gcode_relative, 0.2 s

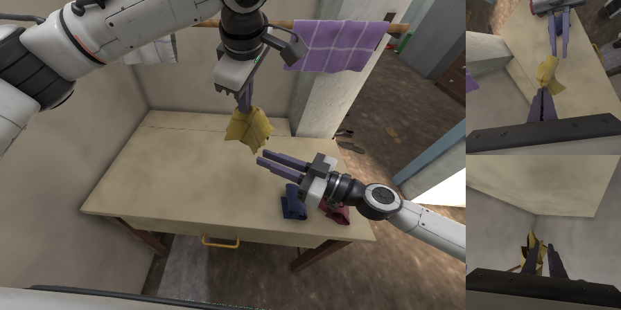R 469 -47 989, 50 85 -14, -86 50 0, 22. L 527 16 1111, 39 -4 -92, -84 40 -37, 3. Base. Head 6 49. Camera 148 8 1358, 66 7 -75, 10 -100 0

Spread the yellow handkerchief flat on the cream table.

T1 G91 G1 X4.6 Y10.1 Z-1.6
T2 G91 G1 X0.0 Y0.0 Z0.0 A0.0 B0.0 C0.0 S4.5
